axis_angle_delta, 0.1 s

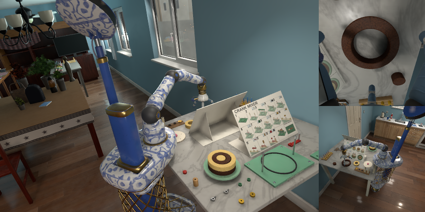R 661 -66 70, 1 0 -100, 94 35 1, 142, tips 0 -98 136, 85 49 136, -85 49 136. Base. Camera -786 -729 876, 72 56 -41, 55 -82 -16

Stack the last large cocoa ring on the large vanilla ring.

position: -0.1 0.0 -0.8; rotation: -0.07 -1.00 0.02 0.1; thumb: 0.0 0.5 0.4; index: -0.4 -0.2 0.4; middle: 0.5 -0.3 0.4
base: 0.0 0.0 0.0
